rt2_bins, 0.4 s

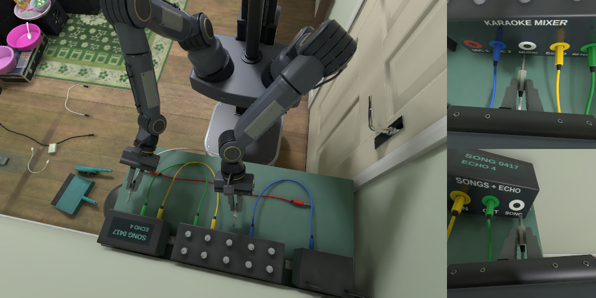R 618 -274 71, 82 -18 -54, 1 -94 33, 13. L 608 70 72, 53 18 -83, 6 -98 -18, 13. Base. Camera 752 93 859, -38 -12 -92, -23 97 -4

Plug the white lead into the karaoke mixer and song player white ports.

0 134 129 121 127 128 130 255 134 126 121 128 128 125 255 128 128 128
